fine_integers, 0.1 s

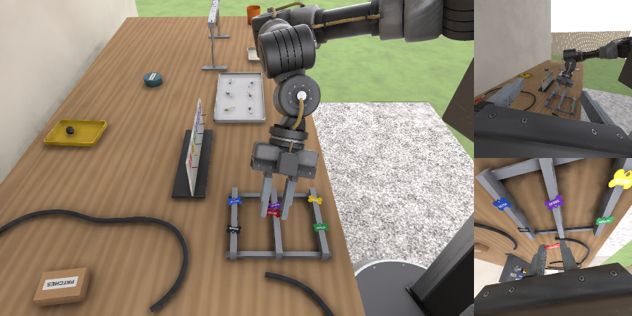R 484 -155 80, 36 47 -80, -91 37 -19, 27. L 528 138 314, -1 -100 -7, -98 2 -22, 110. Base. Camera 660 158 547, -23 -69 -69, -94 34 -2
48446,-15505,7950,-14758,20470,2455,2708,52832,13750,31436,11375,-14289,13269,11000,0,0,0

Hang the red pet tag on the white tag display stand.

48866,-16930,9059,-16841,19126,409,2120,52814,13747,31449,11377,-14293,13268,11000,23,-1,0
